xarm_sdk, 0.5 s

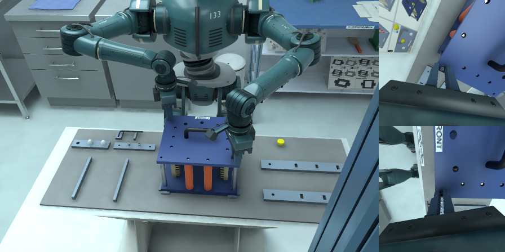R 384 -80 176, 0 0 -100, 97 25 0, 9. L 570 144 176, 0 0 -100, -96 -30 0, 17. Base. Camera 1233 100 901, -74 -10 -67, -10 99 -4
right.set_servo_cartesian([384.5, -80.4, 175.9, -179.8, -0.2, 104.3])
right.set_gripper_position(66)
left.set_servo_cartesian([569.8, 144.4, 176.2, 179.8, 0.1, -72.8])
left.set_gripper_position(128)
base.move(0.0, 0.0, 0.0)

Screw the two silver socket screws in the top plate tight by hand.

right.set_servo_cartesian([385.1, -81.1, 176.0, -179.8, -0.2, 104.8])
right.set_gripper_position(182)
left.set_servo_cartesian([570.1, 144.3, 175.9, 179.8, 0.1, -72.8])
left.set_gripper_position(0)
base.move(-0.1, 0.0, 0.0)
